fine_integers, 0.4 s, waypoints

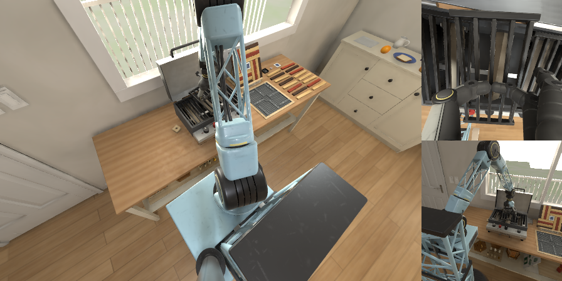R 652 -307 214, 6 -4 -100, 5 -100 4, 0, tips 0 -14 159, 30 95 176, 0 9 161, -30 94 177. Base. Camera -4 161 956, 42 -32 -85, -60 -80 0
65226,-30678,21418,31010,751,890,0,0,-1400,15873,3035,9513,17634,0,914,16117,-3034,9436,17666,0,0,0

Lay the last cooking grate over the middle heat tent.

65848,-32839,19374,30928,-610,983,0,0,495,14374,3034,9478,17650,0,-1992,13619,-3034,9428,17672,6,-1,1
